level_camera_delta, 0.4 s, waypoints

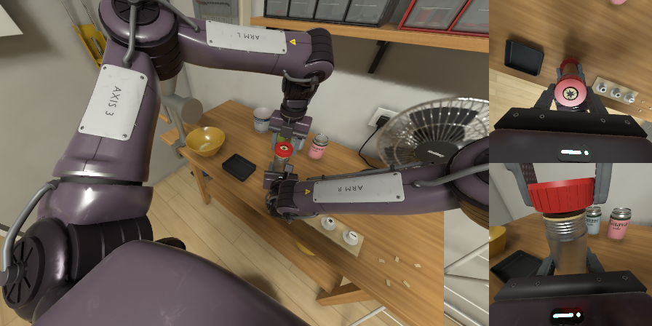R 133 465 421, 14 26 96, 99 0 -15, 51. L 131 362 406, 0 100 0, 91 0 -41, 58. Base. Camera 571, 0 73 69, 100 0 0

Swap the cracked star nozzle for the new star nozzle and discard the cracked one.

R500501500500500500487 L489466530500507500489 B500500500
